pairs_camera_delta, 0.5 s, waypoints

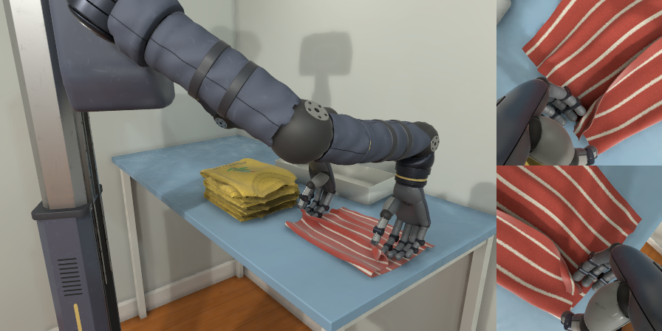R 275 162 788, -56 82 -16, 60 53 60, 42, tips 15 18 124, 21 75 125, 4 75 125, -12 76 121, -28 77 109. L 150 110 964, -56 81 -16, -60 -53 -60, 41, tips 15 -19 124, 21 -75 126, 4 -75 126, -13 -76 121, -28 -77 109. Base. Camera 442, -2 -95 -30

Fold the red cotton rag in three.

R: position x=+2 y=-1 z=+1 rotation rx=+5.4 ry=+2.7 rz=-7.8 grip=+7 thumb thumb_x=+0 thumb_y=-4 thumb_z=+0 index index_x=+0 index_y=+4 index_z=+0 middle middle_x=+0 middle_y=+4 middle_z=+0 ring ring_x=+0 ring_y=+4 ring_z=+0 little little_x=+0 little_y=+4 little_z=+0 | L: position x=+2 y=-1 z=+1 rotation rx=+5.8 ry=+2.5 rz=-8.1 grip=+7 thumb thumb_x=+0 thumb_y=+4 thumb_z=+0 index index_x=+0 index_y=-4 index_z=+0 middle middle_x=+0 middle_y=-4 middle_z=+0 ring ring_x=+0 ring_y=-4 ring_z=+0 little little_x=+0 little_y=-4 little_z=+0 | base forward=+0 left=+0 turn_left=+0.0
